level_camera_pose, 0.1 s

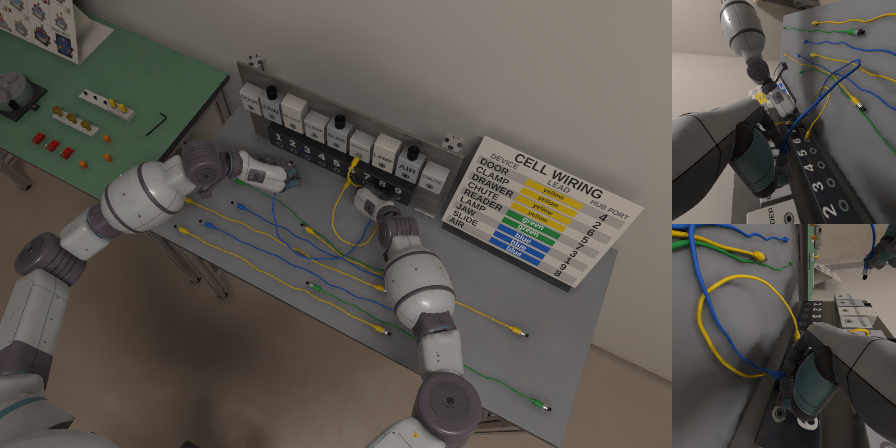R 126 1202 660, 38 62 69, -88 0 48, 0, tips 22 45 134, 27 71 137, 9 56 78. L -132 1054 657, 38 62 68, -87 -1 49, 1, tips 24 -43 133, 27 -73 136, 9 -56 78. Base. Camera 1279, 0 91 42, 100 0 0
R531801415538562569412500548000t500500500i500500500m500500500 L467763414538562568413499549001t500500500i500500500m500500500 B500500500

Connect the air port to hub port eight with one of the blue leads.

R532801416538562569412500548000t503511496i502489494 L467764414538563568413499549000t501493496i501505498
